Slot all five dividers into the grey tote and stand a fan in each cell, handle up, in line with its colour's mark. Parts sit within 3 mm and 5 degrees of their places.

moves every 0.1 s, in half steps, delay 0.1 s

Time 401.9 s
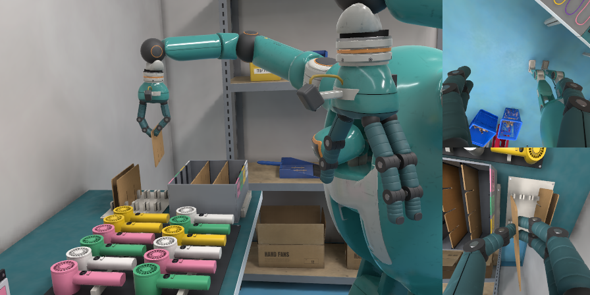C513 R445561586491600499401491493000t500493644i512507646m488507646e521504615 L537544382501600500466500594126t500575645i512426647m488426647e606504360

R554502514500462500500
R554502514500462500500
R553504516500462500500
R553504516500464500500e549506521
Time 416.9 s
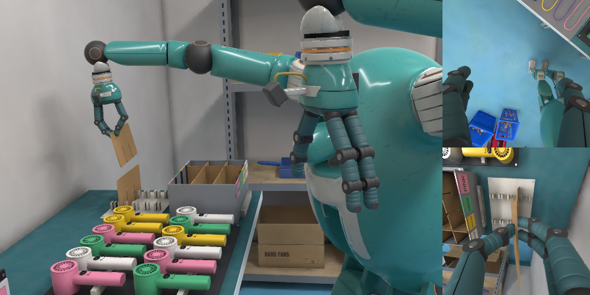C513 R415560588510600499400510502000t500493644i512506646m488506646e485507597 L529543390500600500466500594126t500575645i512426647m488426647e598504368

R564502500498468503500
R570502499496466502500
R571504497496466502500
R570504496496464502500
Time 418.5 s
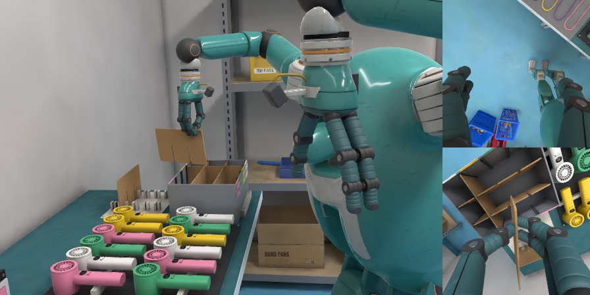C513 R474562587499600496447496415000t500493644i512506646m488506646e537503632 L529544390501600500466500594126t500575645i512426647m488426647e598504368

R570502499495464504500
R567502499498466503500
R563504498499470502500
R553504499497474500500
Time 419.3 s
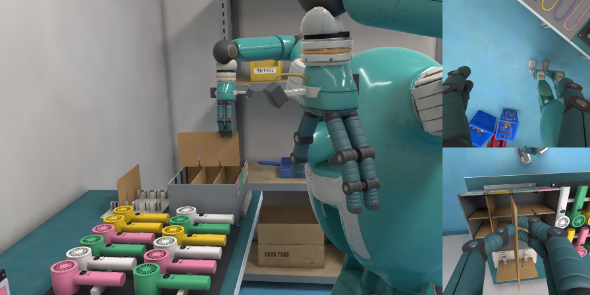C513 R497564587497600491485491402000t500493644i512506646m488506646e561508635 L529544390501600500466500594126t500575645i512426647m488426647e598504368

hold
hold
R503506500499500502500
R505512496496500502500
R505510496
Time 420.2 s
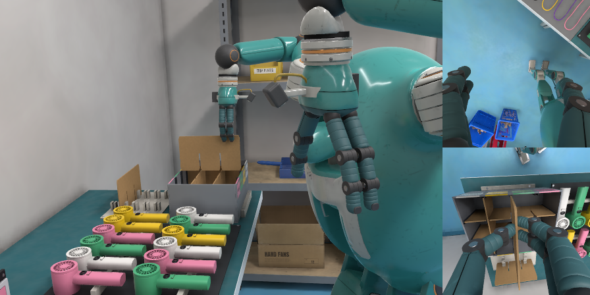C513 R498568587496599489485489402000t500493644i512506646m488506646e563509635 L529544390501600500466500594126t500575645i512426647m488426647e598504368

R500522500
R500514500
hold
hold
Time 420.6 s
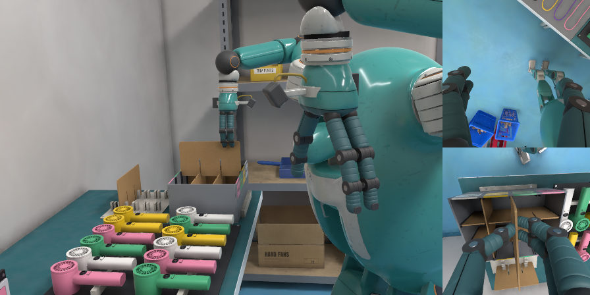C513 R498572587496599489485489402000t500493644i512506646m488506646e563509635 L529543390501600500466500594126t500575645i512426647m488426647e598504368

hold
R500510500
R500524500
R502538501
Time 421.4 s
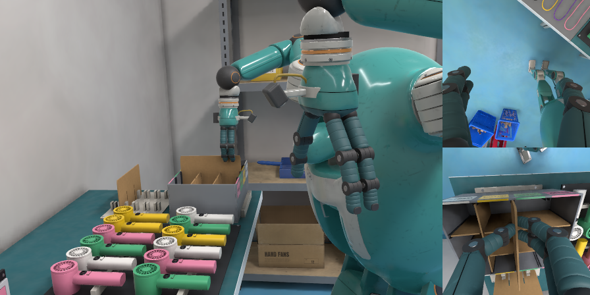C513 R498586587496599489485489402000t500493644i512506646m488506646e560508635 L529544390501600500466500594126t500575645i512426647m488426647e597504368

R499552502
R500540503502500501500
R500524500
R501510498
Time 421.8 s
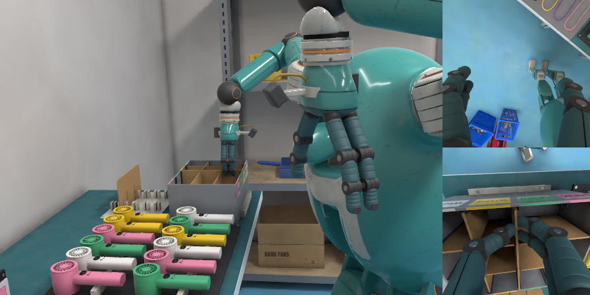C513 R498595587496599490485489402000t500493645i512506646m488506646e555507635 L529544390501600500466500594126t500575645i512426647m488426647e598504368

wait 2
Rt500514493i500487494m500487494
Rt500501500i500499500m500499500
Rt500499500i500501500m500501500
Rt500498500i500503500m500503500
Rt500497499i500503499m500503499
hold
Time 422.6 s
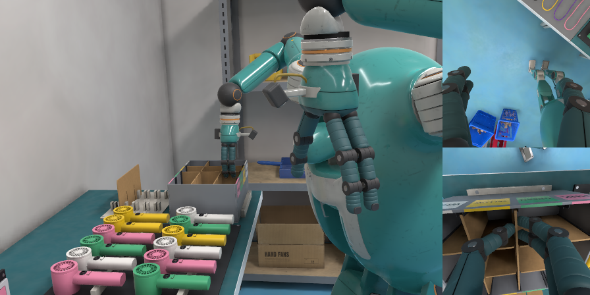C513 R498595587495599490485489402001t500490645i512508646m488508647e555507635 L529544390501600500466500594126t500575645i512426647m488426647e598504368

hold
Rt500499500i500502500m500503500
R500498500t500499501i500502501
R500494500
R500484500t500499501
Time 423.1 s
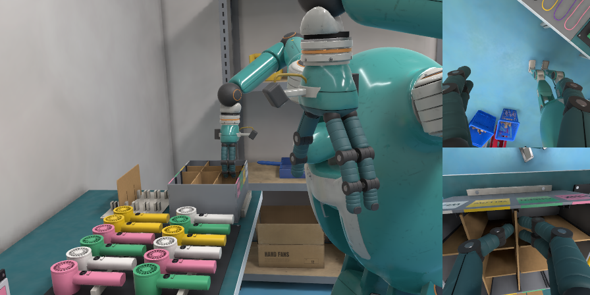C513 R498595587495599490485489402006t500488645i512511646m488511646e555507635 L529544390501600500466500594126t500575645i512426647m488426647e598504368

R500474500
R491458499500504500500e513508502
R475438497500512500500e500510503
R455444494498522499500e474502501
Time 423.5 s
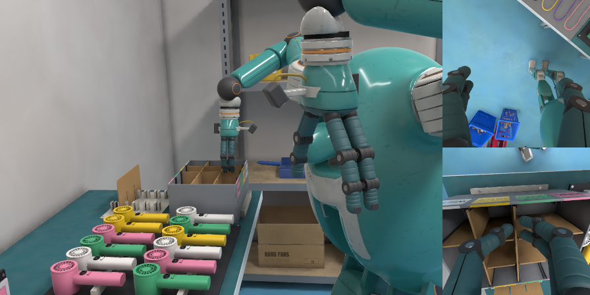C513 R496587587495599490483489402008t500487646i512512647m488512646e558508635 L529543390500600500466500594126t500575645i512426647m488426647e598504368

R439470493498530499500e442496498
R427490492501534498500e426494496
R425494491501536498500
R425496491500536500500
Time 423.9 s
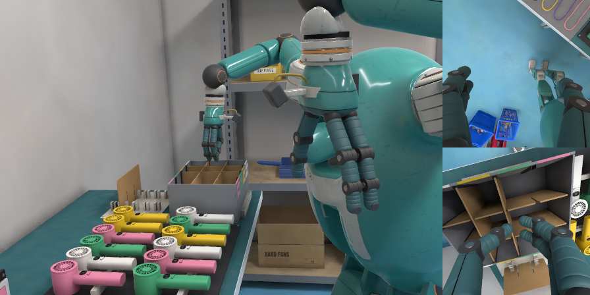C513 R484581585494599491464489407008t500487646i512512647m488512646e547507635 L529543390500600500466500594126t500575645i512426647m488426647e598504368

R425494491500536500500
R427496492500536500500
R427496492500536500500
R425496491502536501500
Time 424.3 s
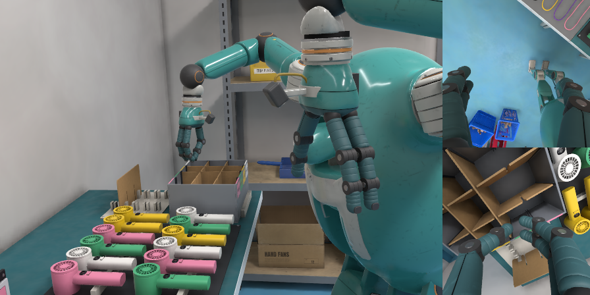C513 R466580582493599492437489423008t500487646i512512647m488512646e528505630 L529543390501600500466500594126t500575645i512426647m488426647e598504368

R428496490502536501500
R428496490500534500500
R427494492500534500500
R427494492500536500500
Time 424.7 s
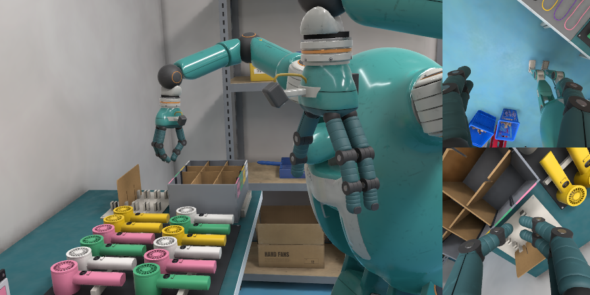C513 R452579580492599494420490441008t500487646i512512647m488512646e517505626 L529543390501600500466500594126t500575645i512426647m488426647e597504368

R425496491500536500500e445494460
R425496491502536501500e442496458
R425492491502536501500
R428496490501536498500
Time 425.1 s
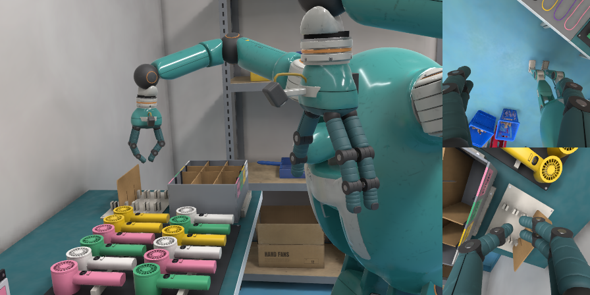C513 R433578578491600497406491468008t500487646i512512647m488512646e501505615 L529544390501600500466500594126t500575645i512426647m488426647e597504368

R425494491500536500500
R427496492502536501500
R427496492502536501500
R430498491500534500500
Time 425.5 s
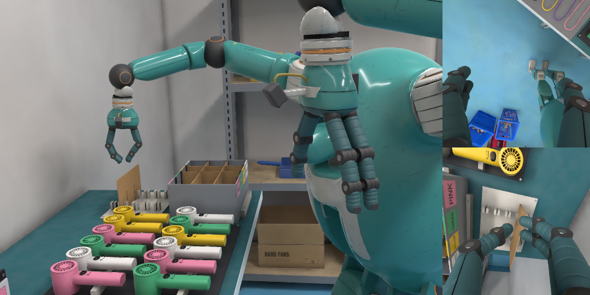C513 R417577575492600500400492495008t500487646i512512647m488512646e489508603 L529543390501600500466500594126t500575645i512426647m488426647e597504368

R434506492500530500500
R452514495502522501500
R477522498
R494520501
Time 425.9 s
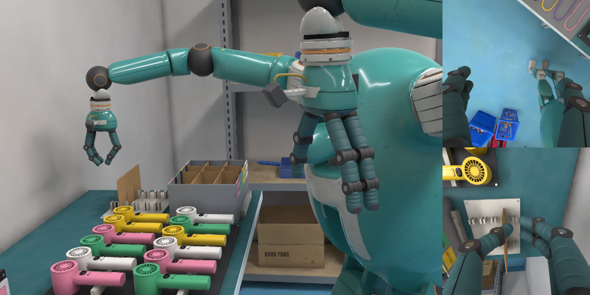C513 R405578574493600501401493514008t500487646i512512647m488512646e482512593 L529544390501600500466500594126t500575645i512426647m488426647e597504368

hold
hold
hold
B496498500
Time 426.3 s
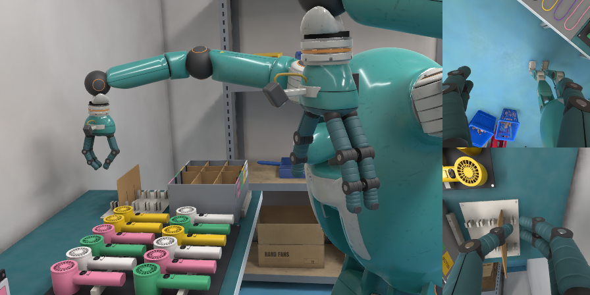C513 R404581574492600501401492515008t500487646i512512647m488512646e481513592 L529543390501600500466500594126t500575645i512426647m488426647e598504368

B485493500
B472488500
B467485500
R507496507499502502500 B472487500
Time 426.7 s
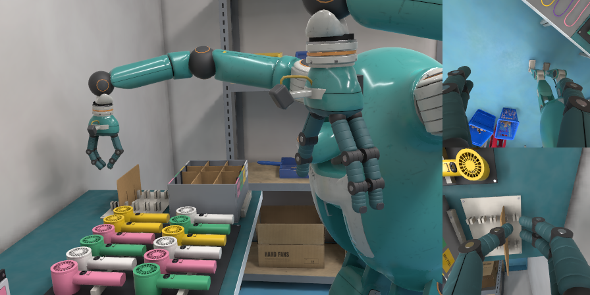C513 R410581579493600502401492515008t500487646i512512647m488512646e489513600 L535544396501600501466500594126t500575645i512426647m488426647e605504376

B485493500
hold
hold
hold
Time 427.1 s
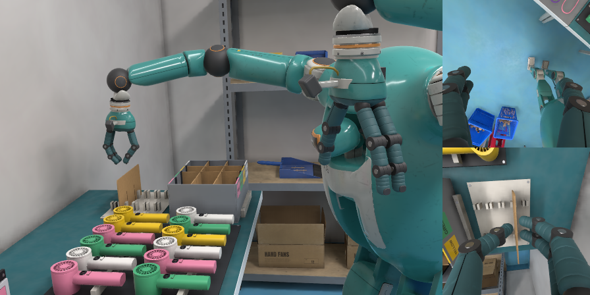C513 R415581585492600501402492516008t500487646i512512647m488512646e492513603 L540544401501600500466500594126t500575645i512426647m488426647e608504379

hold
hold
hold
hold
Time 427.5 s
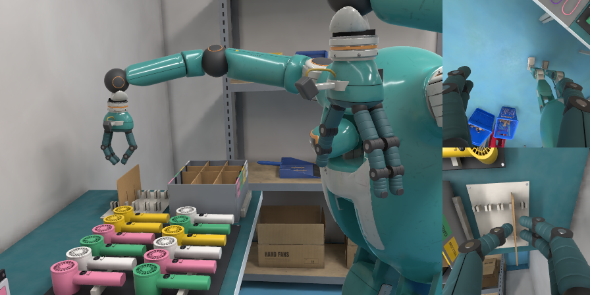C513 R415580585492600501402492516008t500487646i512512647m488512646e492513603 L540543401500600500466500594126t500575645i512426647m488426647e608504379

hold
hold
R502510501
R500522500
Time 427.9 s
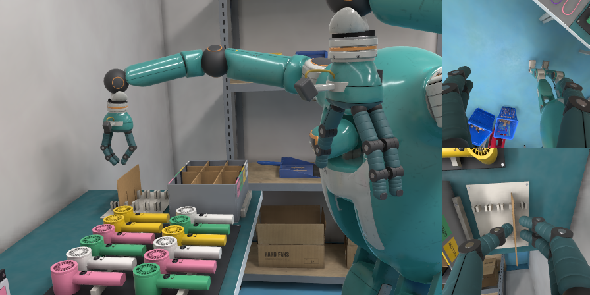C513 R415581584492600501402492516008t500487646i512512647m488512646e492513603 L540543401501600500466500594126t500575645i512426647m488426647e608504379

R500536500
R500546500
R502546501
R500538500
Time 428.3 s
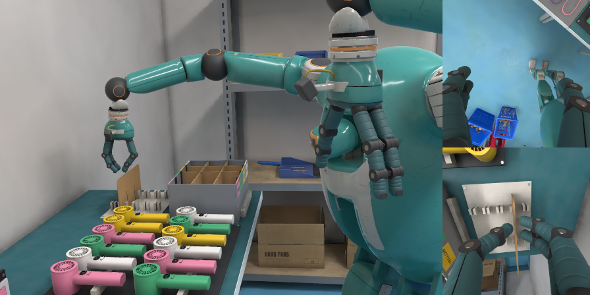C513 R415590584492600501402492516008t500487646i512512647m488512646e491518603 L539544401501600500466500594126t500575645i512426647m488426647e608504379

R500528500
R500520500
R500510500
hold
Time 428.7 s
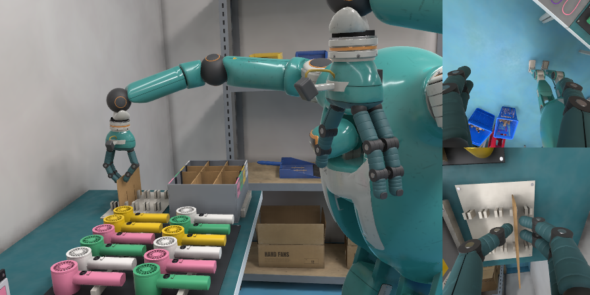C513 R416595584492600501402492516008t500487646i512512647m488512646e491520603 L539544401501600500466500594126t500575645i512426647m488426647e608504379

R500500500
hold
Rt500504500i500496500m500497500
Rt500505500i500495500m500496500
Rt500505500i500495500
Rt500505500i500495500m500496500
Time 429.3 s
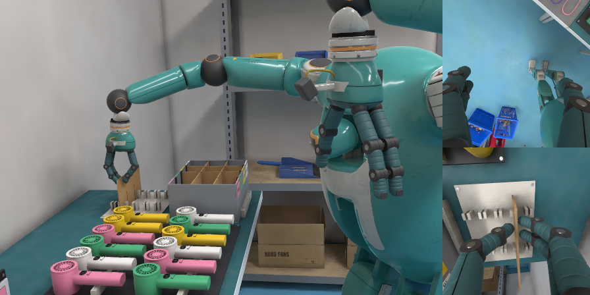C513 R416595584492600501402492516002t500490646i512509647m488510646e491520603 L539544401501600500466500594126t500575645i512426647m488426647e608504379

Rt500501500i500499500m500496501
Rt500501499i500499499m500501500
Rt500513494i500490495m500492496
Rt500524486i500481491m500483491
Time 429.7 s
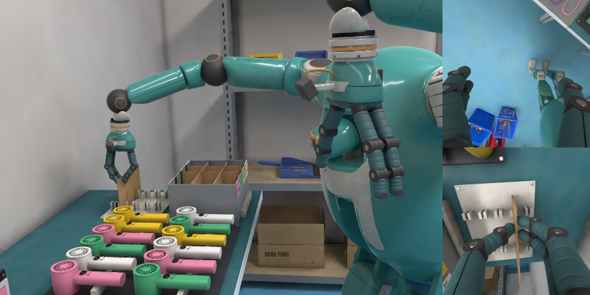C513 R416595584492600501402492516001t500491646i512508647m488509647e491520603 L540544401501600500466500594126t500575645i512426647m488426647e608504379

Rt500531479i500475486m500477486
R500490500t500529480m500477487
R500478500
R500464500t500528482
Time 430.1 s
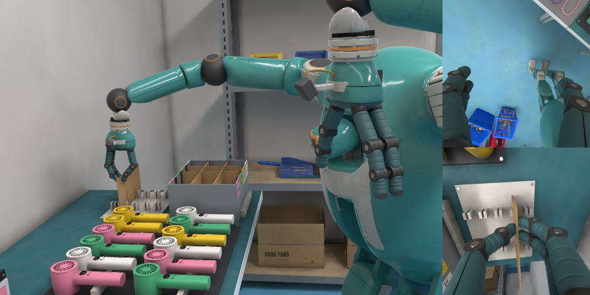C513 R415594584492600501402492516000t500494644i512507646m488507646e491520603 L539544401501600500466500594126t500575645i512426647m488426647e608504379

R501452498
R500434500e506466499
R500420500
R500412500
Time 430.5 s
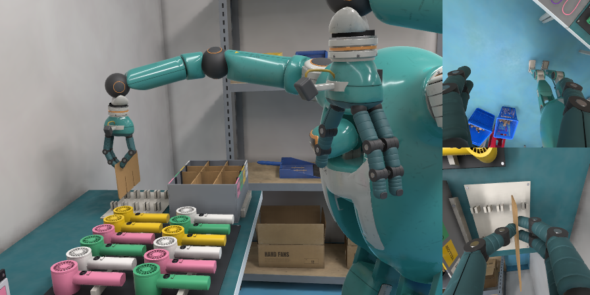C513 R415579584492600501402492516000t500494645i512507646m488507646e493512604 L539543401500600500466500594126t500575645i512426647m488426647e608504379

R503414500500498500500
R517420497500490500500
R535436493500480497500
R549464491498472499500
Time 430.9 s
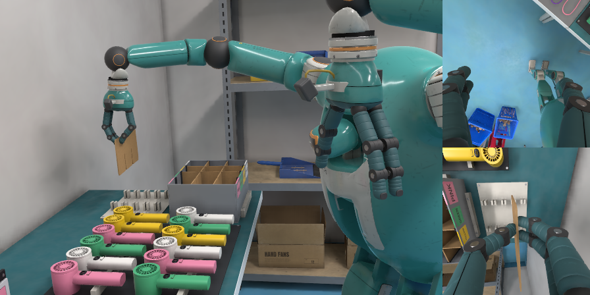C513 R419562584492600500401492508000t500494645i512507646m488507646e496505606 L539544401501600500466500594126t500575645i512426647m488426647e608504379

R557490489500468500500
R561502490500466500500e541486549
R561502487500464500500e540486544
R561502487500464500500
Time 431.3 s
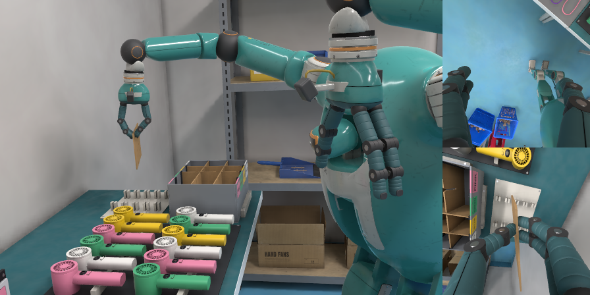C513 R433560582491600499402491482000t500494645i512507646m488507646e505502617 L539544401501600500466500594126t500575645i512426647m488426647e608505379

R561504490498466499500
R561502490498466499500
R561502487498464499500
R561502487500464500500
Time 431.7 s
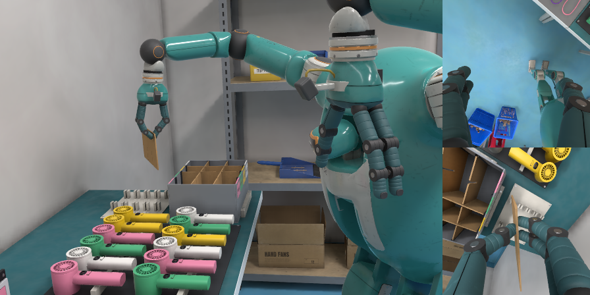C513 R445561580491600497409491460000t500494645i512507646m488507646e511502624 L540543401501600500466500594126t500575645i512426647m488426647e608505379

R560502489501466498500
R560502489500466497500
R560502489498466499500
R561502490500464500500
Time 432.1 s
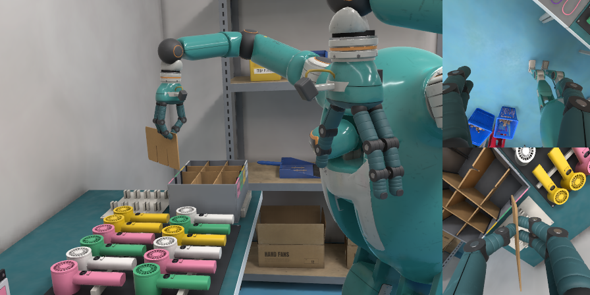C513 R460561577492600494425491434000t500494645i512507646m488507646e520503631 L539544401501600500466500594126t500575645i512426647m488426647e608505379

R560502489500464500500
R561502487498466499500
R561502487498466499500
R560502489500466500500
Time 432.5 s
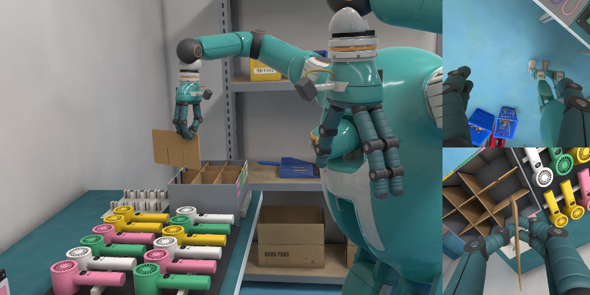C513 R474562574494599492446490417000t500494645i512507646m488507646e528503635 L539544401501600500466500594126t500575645i512426647m488426647e608505379

R560502489500466500500
R561502490500464500500
R560500489500466500500
R555502488500468500500
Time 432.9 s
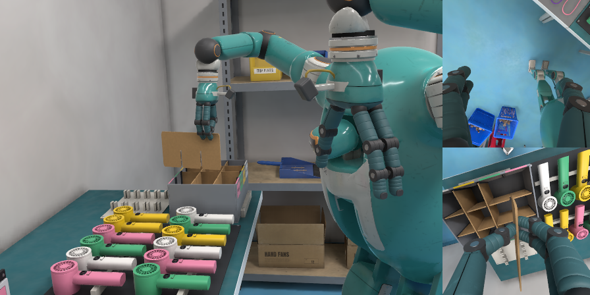C513 R487562572495599491470490405000t500494645i512507646m488507646e534504639 L540544401501600500466500594126t500575645i512426647m488426647e608505379

R549504491501472498500
R531510495500482497500
R514516498498492499500
R506512499
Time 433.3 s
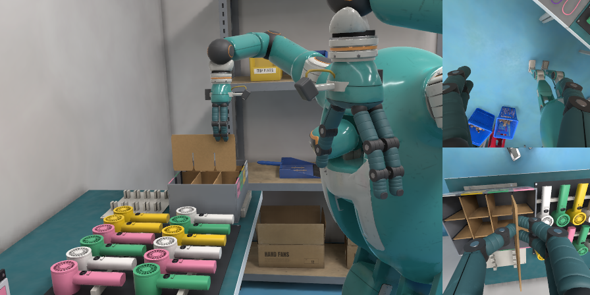C513 R494564571497600491484490402000t500494645i512507646m488507646e537504640 L540544401501600500466500594126t500575645i512426647m488426647e608505379

hold
hold
R500508500
R500514500
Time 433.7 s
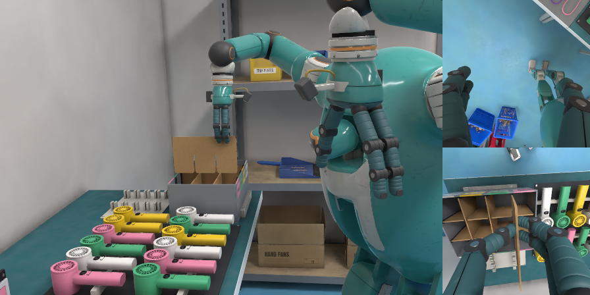C513 R495565571497599490484490402000t500494645i512507646m488507646e537504640 L540543401501600500466500594126t500575645i512426647m488426647e608505379

R500518500
R500522500
R500524500
R499524502
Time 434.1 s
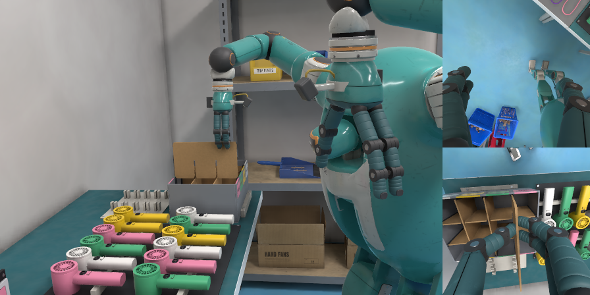C513 R495570571497599490484490402000t500494645i512507646m488507646e537504640 L540544401501600500466500594126t500575645i512426647m488426647e608505379

R500514500
R500504500
hold
hold
R500512500t500527483i500475486m500477487
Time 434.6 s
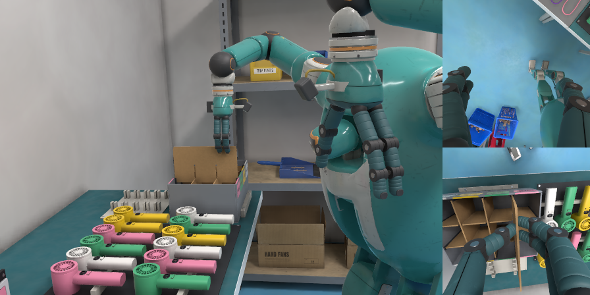C513 R495572571497599490484490402000t500494645i512507646m488507646e537504640 L540543401501600500466500594126t500575645i512426647m488426647e608505379

R500524500
R500536500
R500546500
R500554500
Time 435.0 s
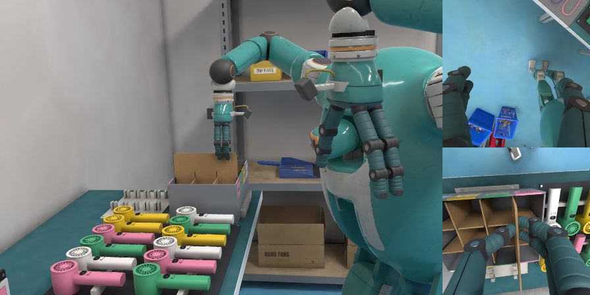C513 R495580571497599490484490402000t500494645i512507646m488507646e535505639 L540544401501600500466500594126t500575645i512426647m488426647e608505379

R499558502
R499558502500498500500
R500554500
R500540500
